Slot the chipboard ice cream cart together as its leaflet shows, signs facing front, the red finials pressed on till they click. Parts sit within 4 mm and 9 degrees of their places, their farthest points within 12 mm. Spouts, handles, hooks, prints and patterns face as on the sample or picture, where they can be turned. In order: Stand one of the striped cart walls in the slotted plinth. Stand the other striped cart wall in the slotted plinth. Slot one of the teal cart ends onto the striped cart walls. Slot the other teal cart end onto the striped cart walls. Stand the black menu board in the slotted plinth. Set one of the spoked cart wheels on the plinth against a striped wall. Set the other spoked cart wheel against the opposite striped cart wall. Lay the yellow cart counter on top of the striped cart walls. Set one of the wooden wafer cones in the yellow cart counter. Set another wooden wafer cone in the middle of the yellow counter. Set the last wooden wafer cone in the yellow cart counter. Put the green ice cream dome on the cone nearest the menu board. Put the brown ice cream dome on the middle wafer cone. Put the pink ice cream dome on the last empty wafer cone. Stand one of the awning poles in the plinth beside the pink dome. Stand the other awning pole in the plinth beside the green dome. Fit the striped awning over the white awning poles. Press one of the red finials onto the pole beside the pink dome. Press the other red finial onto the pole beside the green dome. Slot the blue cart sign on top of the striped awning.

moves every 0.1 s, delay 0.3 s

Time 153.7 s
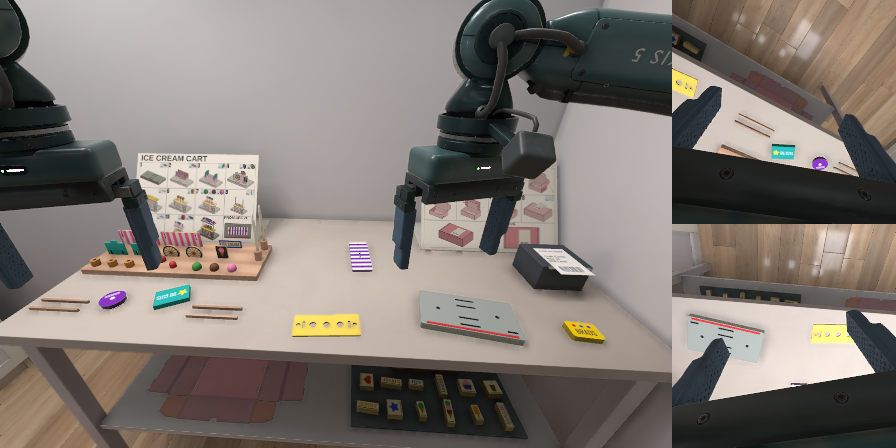C527 R532542318500600500403500474110e599501290 L432539307500600500403500475110e385498250 E486527

hold
R500497500 L500497500
R500490500e500491500 L500490500e500491500
R500482500e500482500 L500482500e500482500
R500478500e500478500 L500478500e500478500
R500479500e500479500 L500479500e500479500
R500484500e500481500 L500484500e499481500
R500493500 L500492500
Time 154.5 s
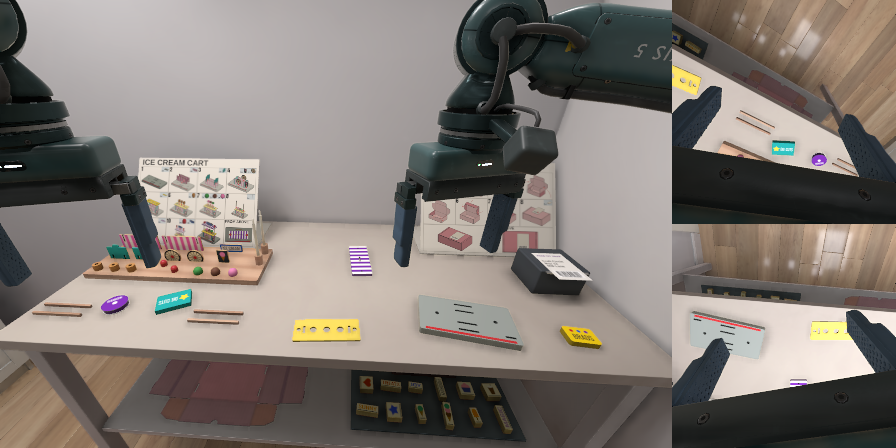C527 R532541318500600501403500475110e599502290 L432538307500600500403500475110e385499250 E486527

R500499500
hold
hold
hold
R509499501500502500500
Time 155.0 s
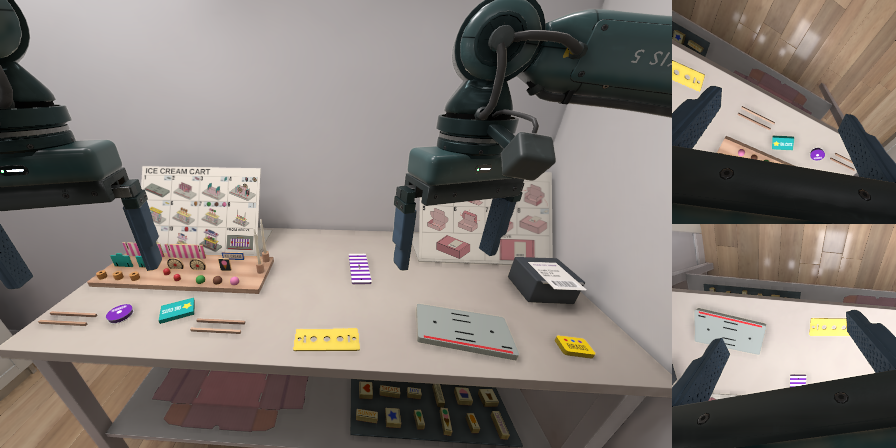C527 R532542318500600500403500475110e599500290 L432539307500600500403500475110e385498250 E486527

R520499501500505500500
R533499502500510500500
R541499503500513500500
R544499503500515500500e526521481
R542499502500515500500e522520482
R534499502500511500500e516517487
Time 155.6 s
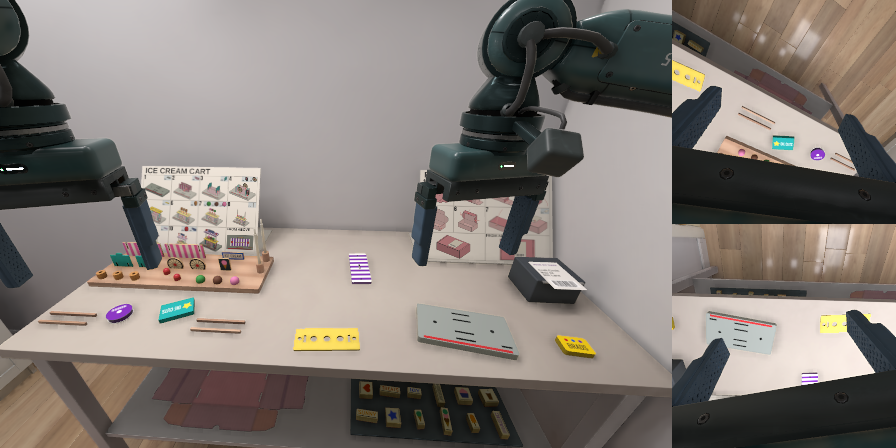C527 R540541318500600500402500482110e605505287 L432538307500600500403500475110e385498250 E486527

R524499502500506499500
R512499501500502499500
hold
hold
R500500500
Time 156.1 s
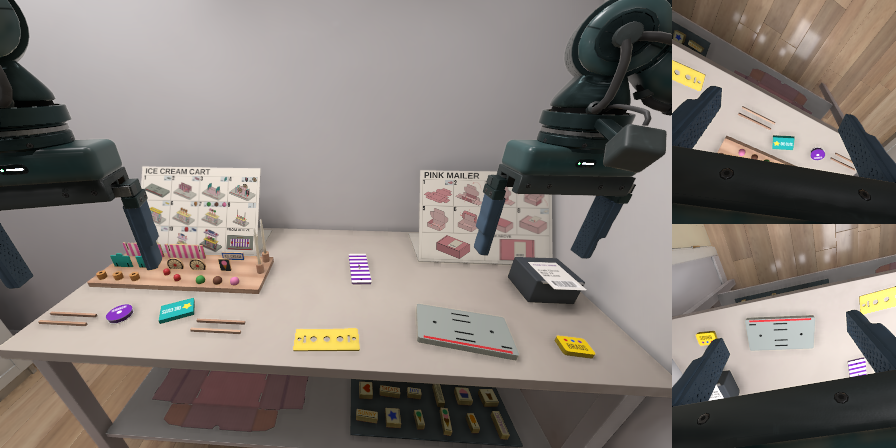C527 R559541319500600500400500504110e615515279 L432538307500600500403500475110e384498250 E486527

hold
B501501496
B503504488
B505507478
B507510469
B510512461
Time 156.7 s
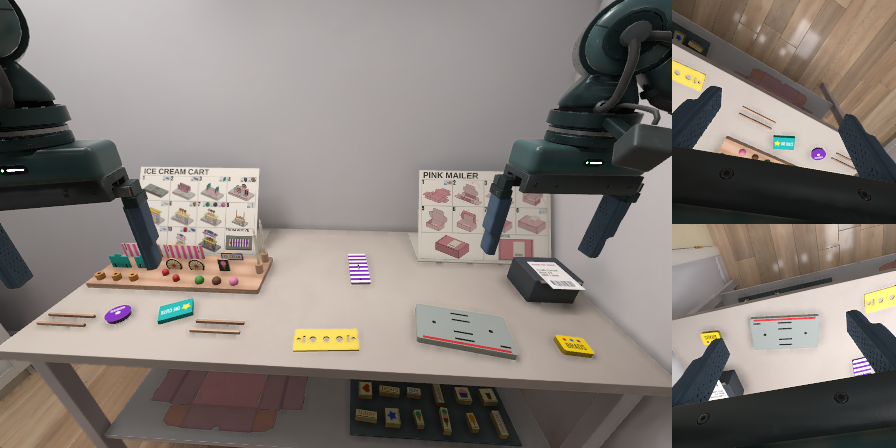C527 R561541319500600500400500505110e616515279 L432539307500600500403500475110e385498249 E486527

B512514454
B514516447
B515519441
B516520435
B518522429
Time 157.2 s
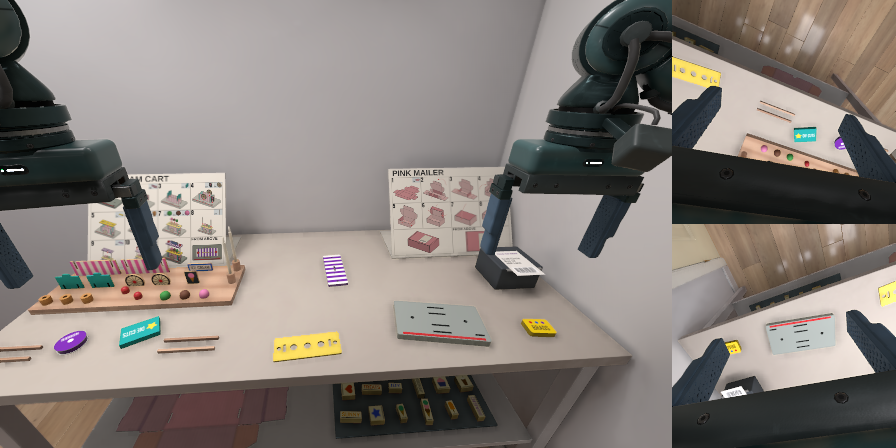C527 R561541319500600500400500505110e616515281 L432539307500600500403500475110e385498247 E486527

B519523425
B520523423
B521524419
B522524418
B521524420
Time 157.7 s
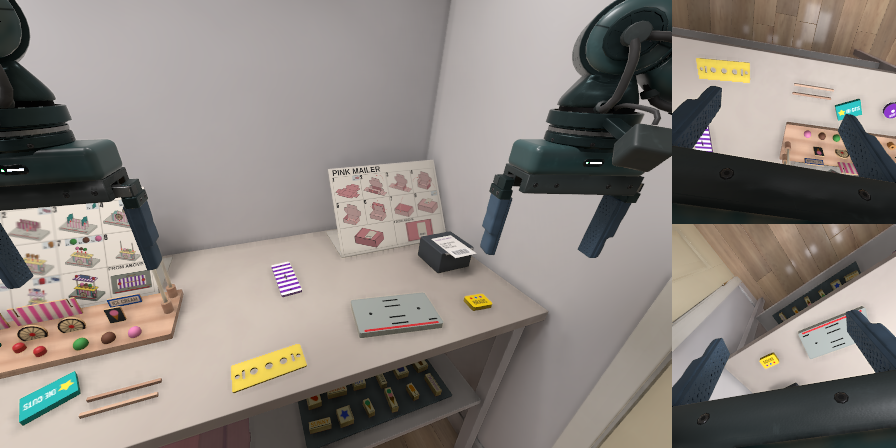C527 R561541319500600500400500505110e616515282 L432539307500600500403500475110e385498246 E486527

B521524419
B520524421
B519523424
B519522427
B518521431
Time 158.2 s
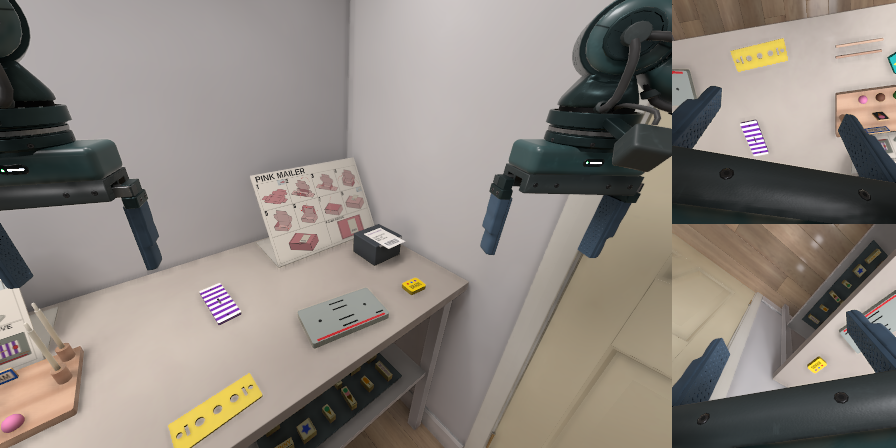C527 R561541319500600500400500505110e616516282 L432539307500600500403500475110e385498246 E486527

B516519438
B514517444
B512515450
B510513457
B509511465
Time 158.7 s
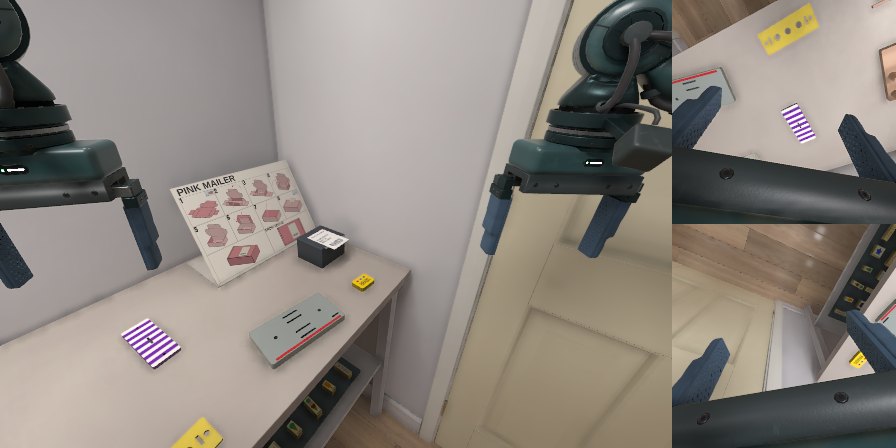C527 R561541319500600500400500505110e616515281 L432539307500600500403500475110e385498247 E486527

B507509474
B504506482
B502503491
hold
hold
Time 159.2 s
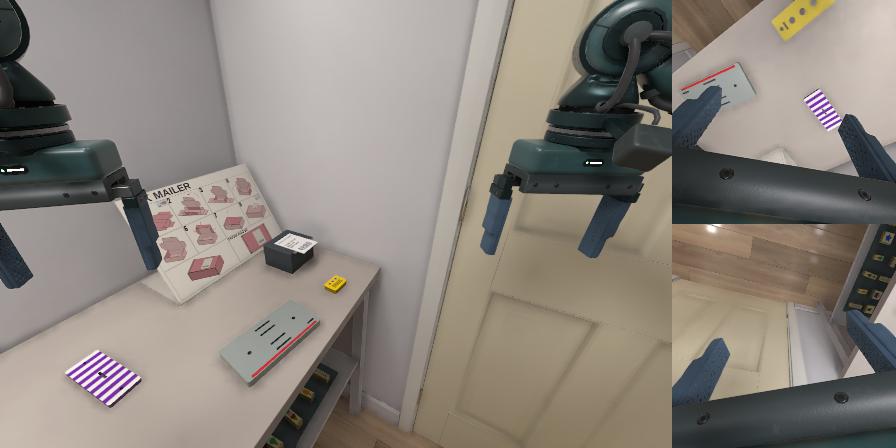C527 R561541319500600500400500505110e616515279 L432539307500600500403500475110e385498249 E486527

hold
hold
E503501
E521510
E552525
E585542
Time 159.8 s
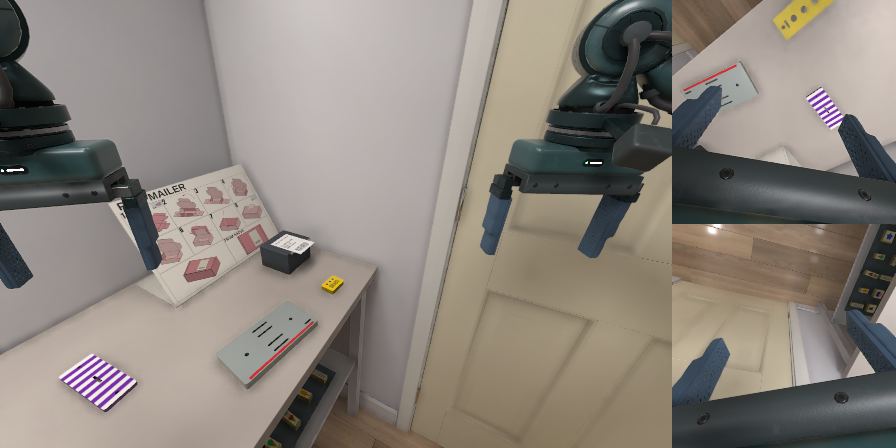C527 R561541319500600500400500505110e616515279 L432539307500600500403500475110e385498250 E486527

E610554
E617557
E605551
E576537
hold
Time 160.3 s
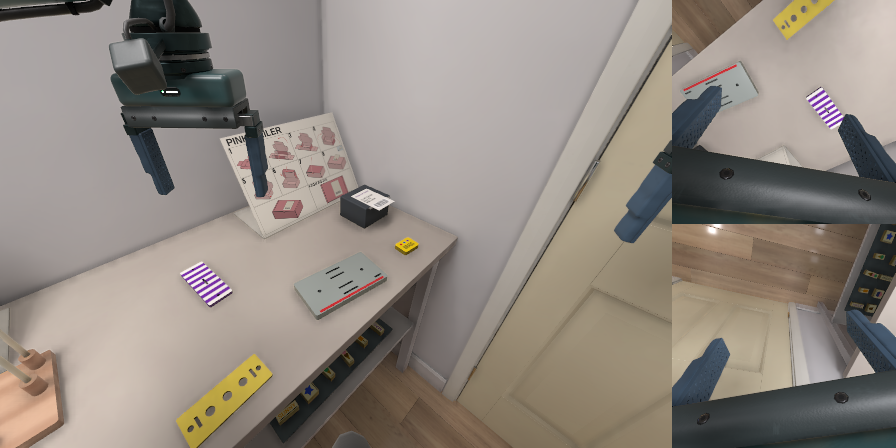C538 R590537292500600500408500540110e627511235 L465534327500600500401500512110e401494290 E507537

hold
hold
hold
hold
hold
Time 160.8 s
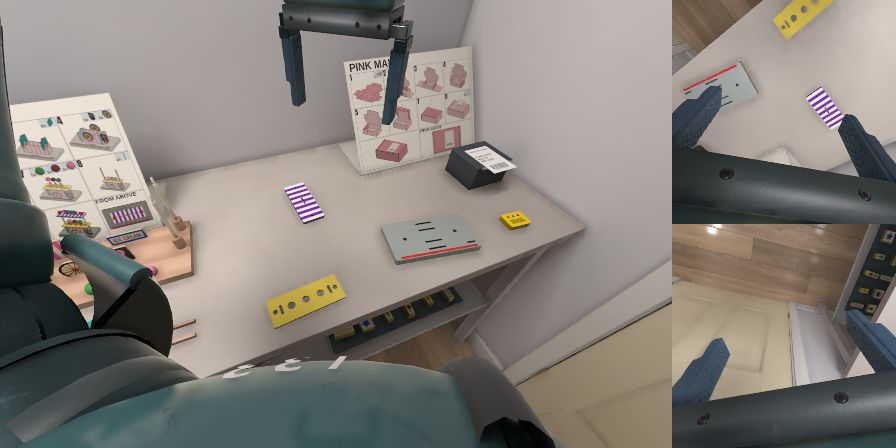C547 R606534262500600500426500567110e623508195 L499531334500600500410500543110e426491320 E525546

hold
L490503503500498500460
L479506507500495500460
L467509511500489500460
L460512513500485500460
L455513515500483500460e463517490
L451513516500483500460e462519487
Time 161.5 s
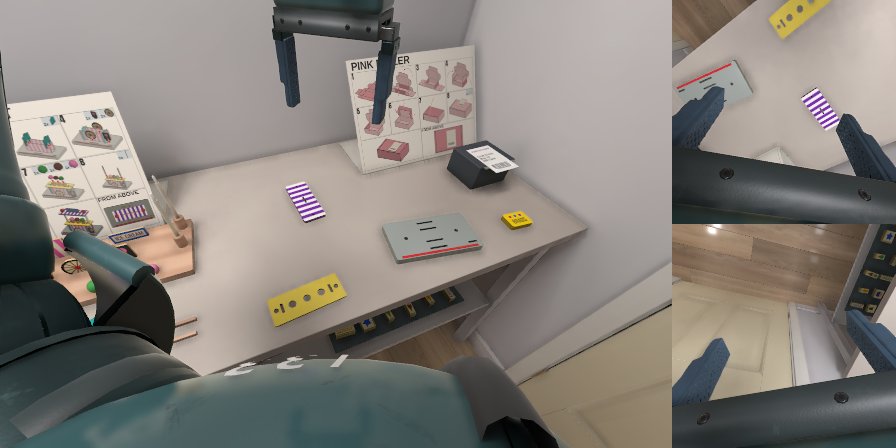C547 R606534261500600500426500567110e622508195 L495532336500600500408500540101e422493320 E526547

L450514516500483500460e464522486
L450514517500483500461e467524486
L450514517500482501500
L450514517500482501500
L451514516500483500500
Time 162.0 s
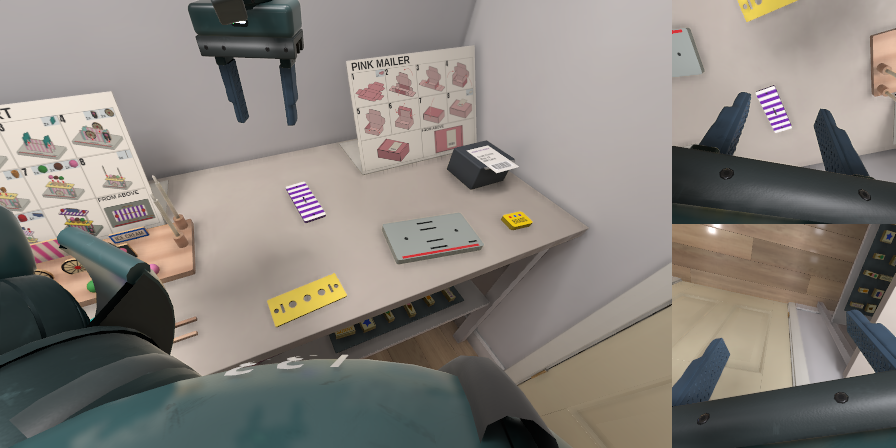C547 R606534261500600500426500567110e623508195 L470539344501600500400501510056e402503315 E526547

L450514514500484500500
L448515511500484501500
L449515507500484501500
L453514502500484501500
L459512499501484501500
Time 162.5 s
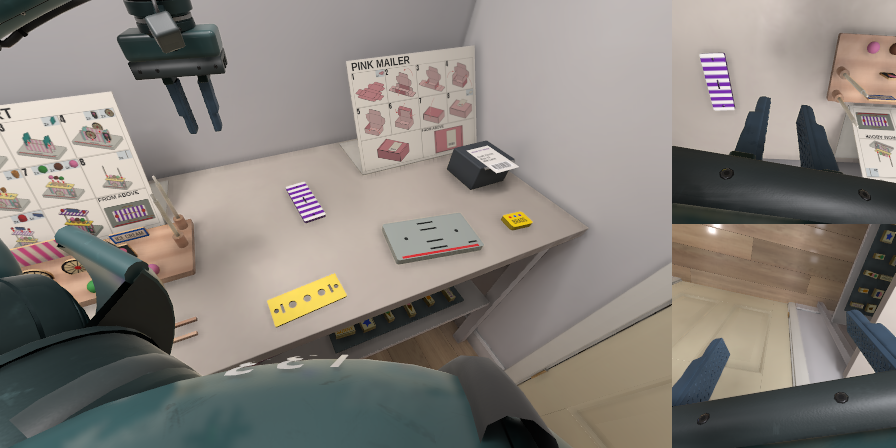C547 R606534261500600500426500567110e623508195 L442547352501600500403501477026e388518306 E526547

L472508498501488500500
L484505498500493500500
L490503498500495501500
L491503498500496501500
L490503498500496500500
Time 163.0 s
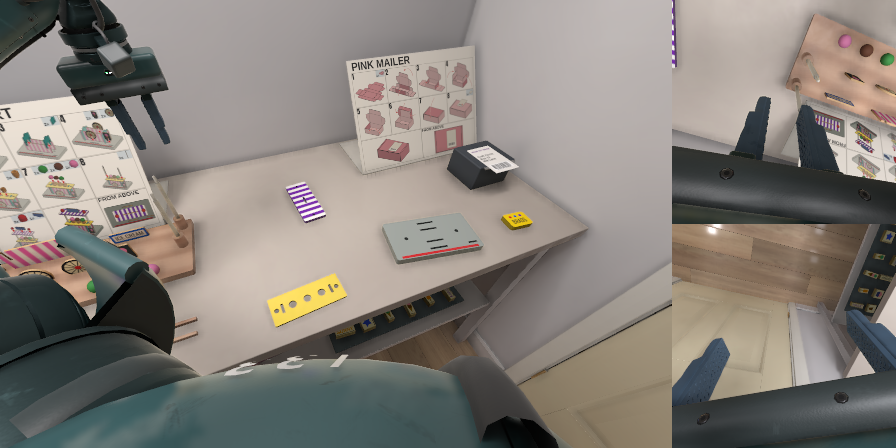C547 R606534261500600500426500567110e623508195 L418554353501600500413501450026e380531297 E526547

Re499500500 L489503498500496500500e496501493
L489503498500495500500
L488503497500495500500
L484504496500494500500
L471509492500489500500
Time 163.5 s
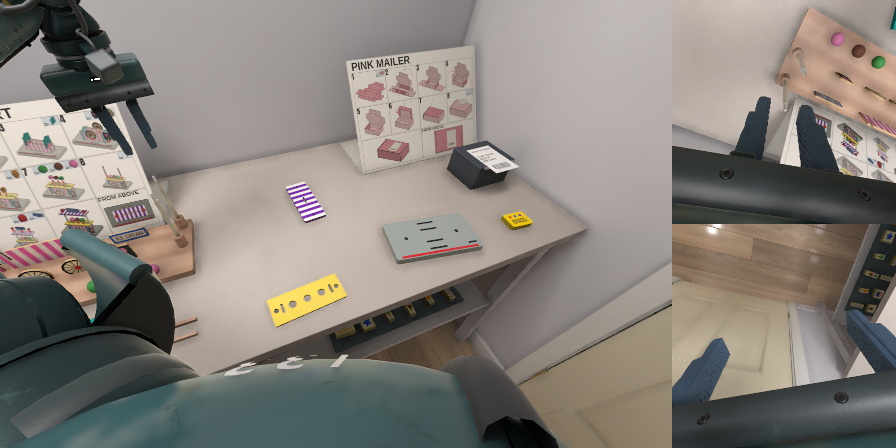C547 R606534261500600500426500567110e622508195 L413556352500600500418500443026e378534294 E526547

L457514488500483500500
L451516485500481500500e489508467
L450516485500481500500e490499466
L450516486500481501500e491491465
L451516486500481500500e493486469
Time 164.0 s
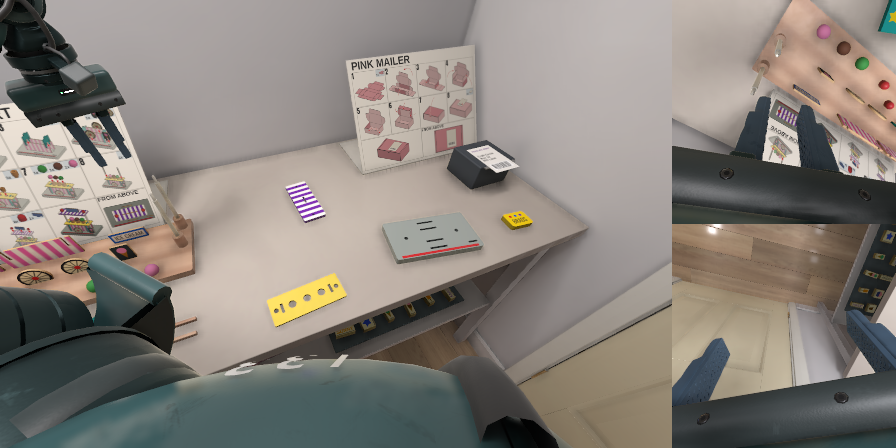C547 R606533261500600500426500567110e622508195 L399560348500600500430500429026e374538285 E526547

Re500500501 L451515485500481500500e496484472
L451515485500481501500e498484477
L451515486500481501500e499489482
L451516486500481500500e499497489
L451516486500481500500
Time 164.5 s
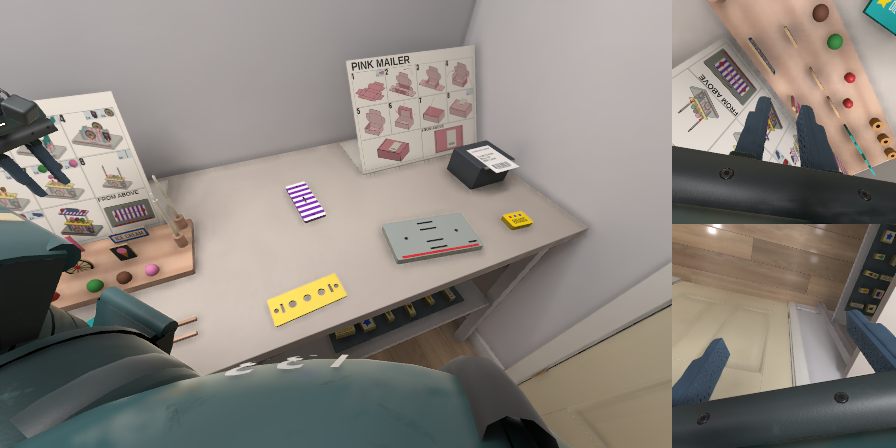C547 R606534261500600500426500567110e622508195 L372569340501600500460500408026e370533267 E526547

L450516486500481501500
L450516485500481501500
L451515486500481500500
L450515486500481500500e501505512
L453515487500482501500
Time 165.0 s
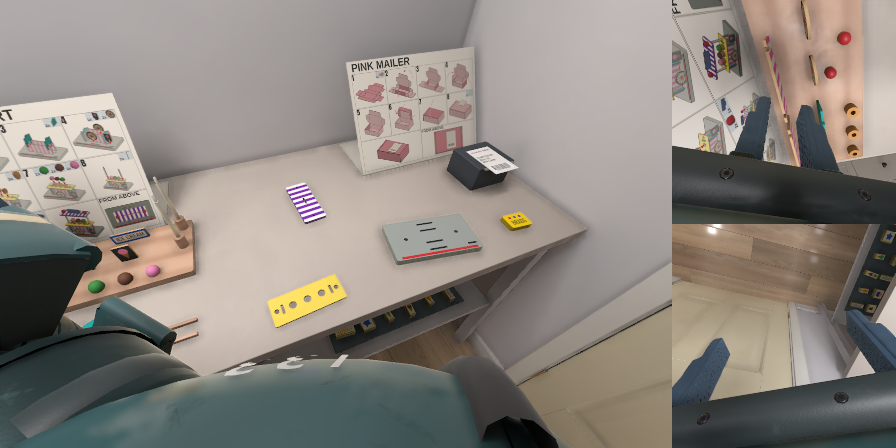C547 R606534261500600500426500567110e623508195 L345578332500600500495500400026e370531261 E526547

L461514490500483501500
L472514493500486501500
L480521495500492501500
L487523497
L494514499
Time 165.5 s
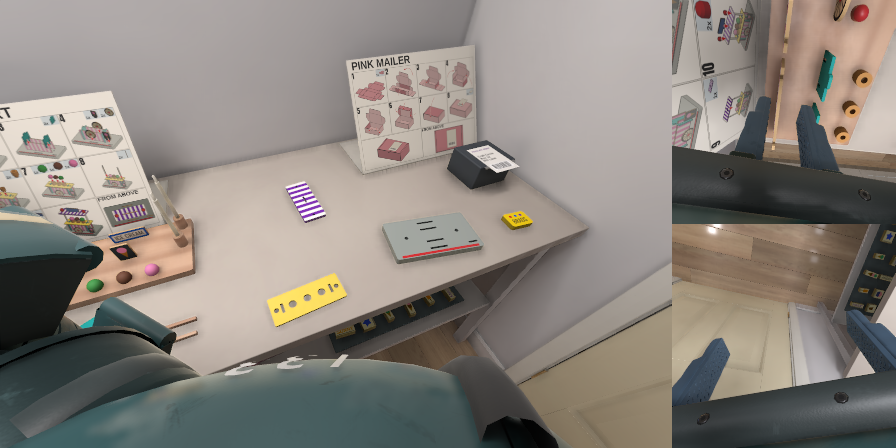C547 R606533261500600500426500567110e623508195 L320586324501600500530500405026e370532269 E526547

hold
hold
hold
L497512499500500500489
L495523499
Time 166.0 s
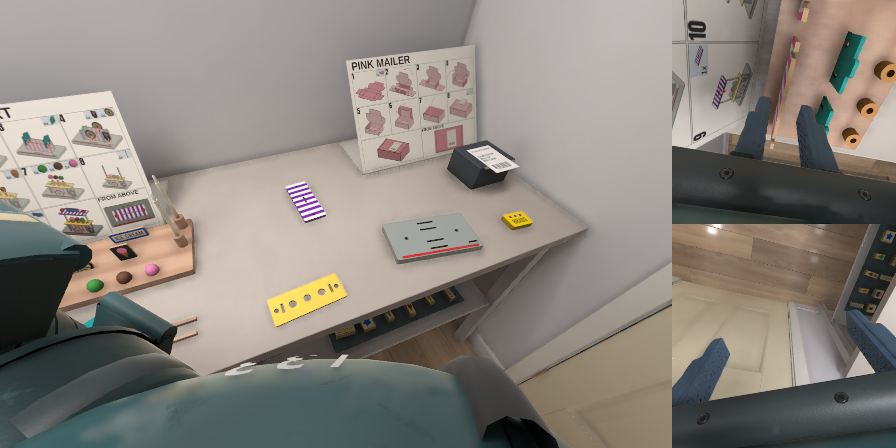C547 R606533261500600500426500567110e622508195 L314594322500600500537500407026e371534274 E526547

L497524500
L499518500
L500510500
hold
hold
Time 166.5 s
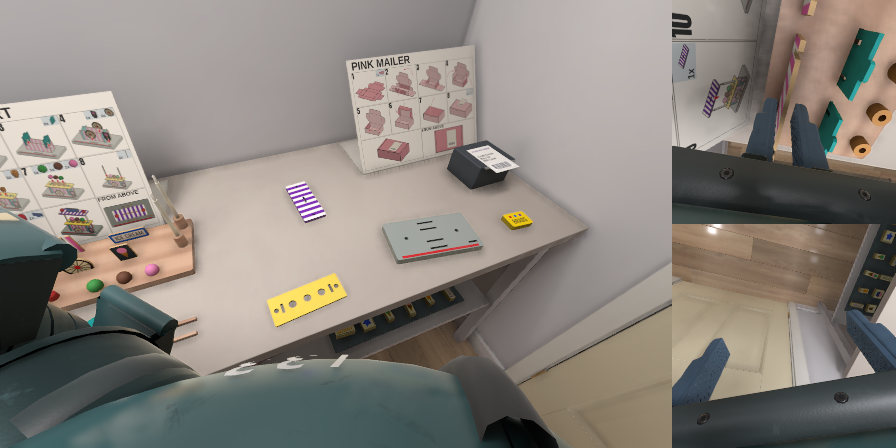C547 R606533261500600500426500567110e623508195 L313601322500600500537500407015e372537277 E526547

L500500500500500500485
hold
hold
hold
hold
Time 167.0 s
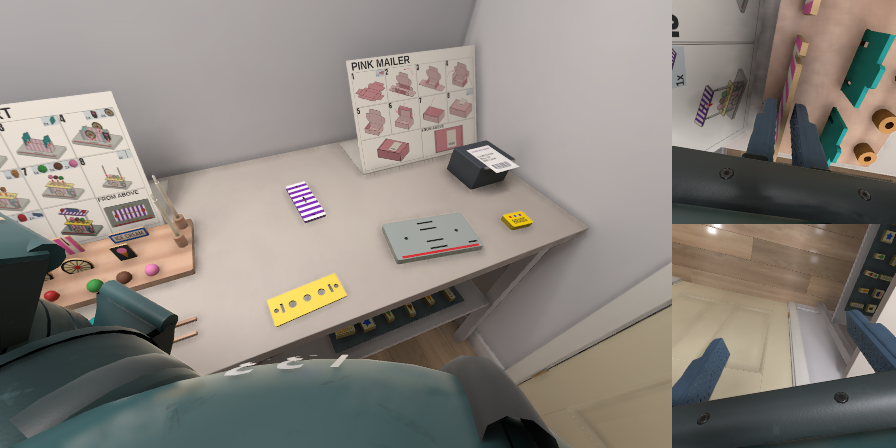C547 R606533261500600500426500567110e622508195 L312604322500600500537500407010e372538278 E526547

hold
L500497500
L500485500
L499470500
L499456500e498488494
L503450500
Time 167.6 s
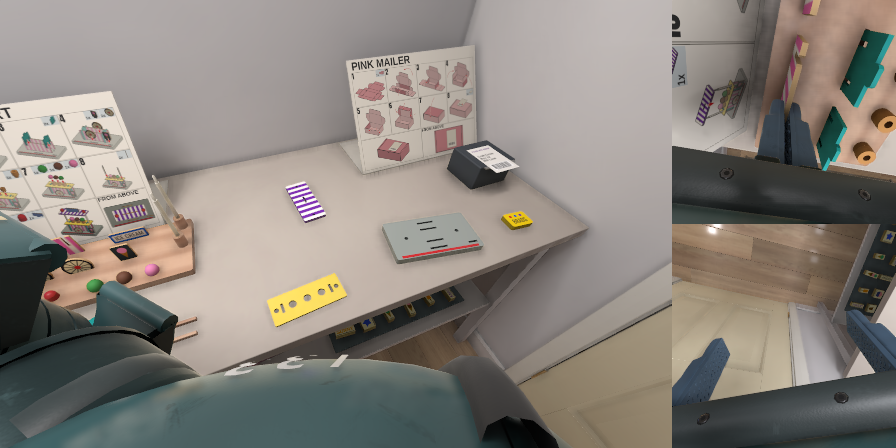C547 R606533261500600500426500567110e623508195 L313602322500600500537500407003e372537277 E526547

L515455502
L529465504
L543481505501501500500
L553495506e498502463
L558502506501501499500e499505470
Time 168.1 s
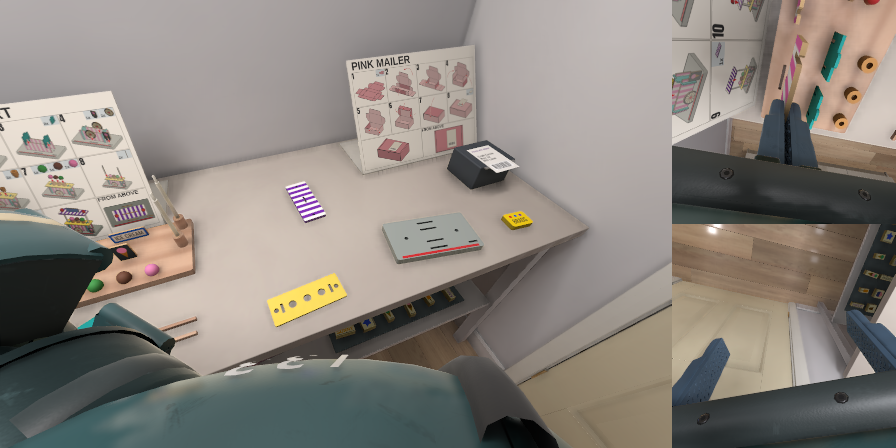C547 R606533261500600500426500567110e622508195 L317580323500600500537500407003e371530272 E526547

L558503507e500503480
L557502507501501498500e500504487
L557502507501502498500
L557502507
L556502506500501499500
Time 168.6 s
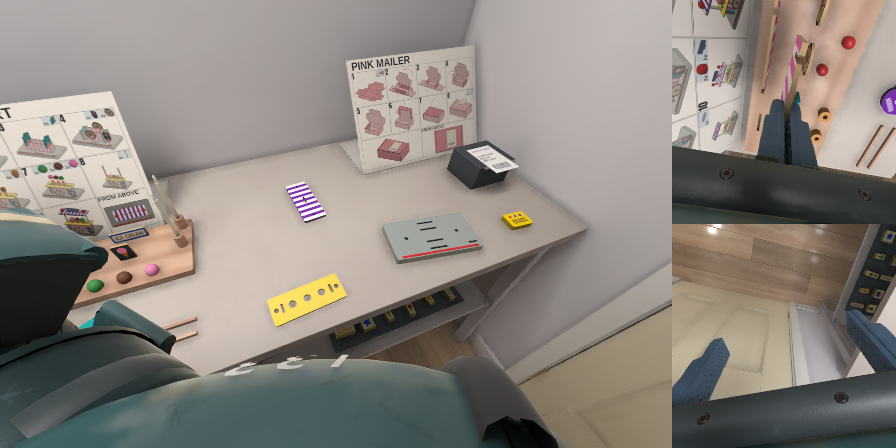C547 R606533261500600500426500567110e622508195 L344577326498600501535502406003e370530256 E526547

L557502507e499504504
L556502507501501499500
L556501507501502499500
L556502506
L554501506500501500500e500502522
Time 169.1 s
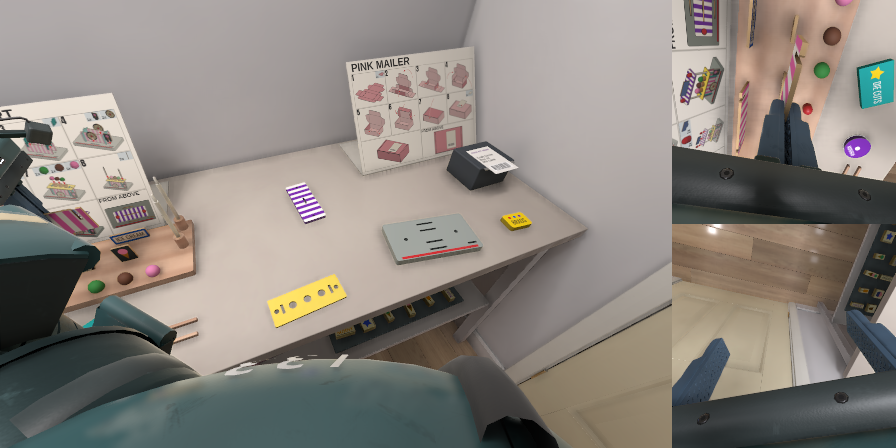C547 R606535261500600500426500567110e623508195 L374579331499600503533503406003e370532254 E526547

L555501507501501500500e501504527
L555500507
L554500506500501499500
L554501507500502499500
L554501507501502500500
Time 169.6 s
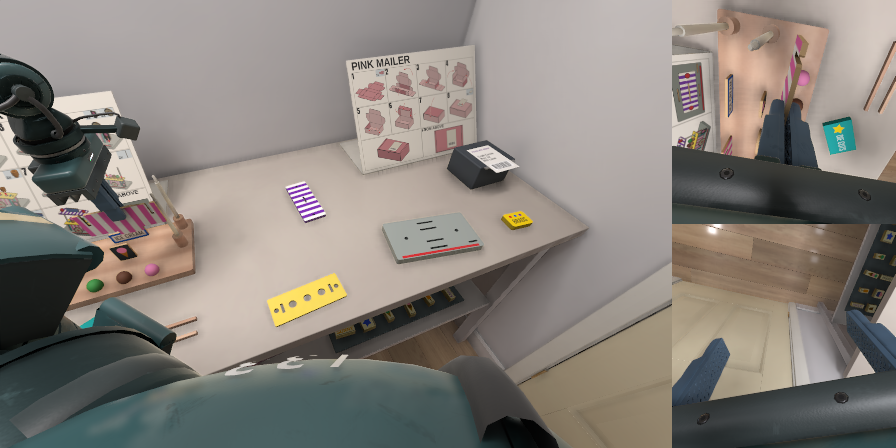C547 R606533261500600500426500567110e623508195 L404578335498600505531505405003e370531264 E526547

L553501507
L553501507501501500500
L554501507
L553501507501501500500
L553501507501501500500e532503547
